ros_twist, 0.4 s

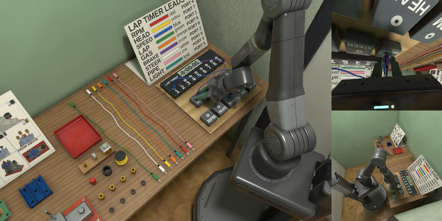R 425 -178 64, 67 12 -73, -17 99 0, 20. Base. Camera 235 557 1042, 24 -50 -83, -89 -45 1

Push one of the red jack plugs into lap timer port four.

twist: {linear: {x: -0.048, y: -0.006, z: 0.097}, angular: {x: -0.09, y: 0.17, z: -0.01}}
gripper: {position: 0.020}
cmd_vel: {linear: {x: 0.000, y: 0.000}, angular: {z: 0.000}}
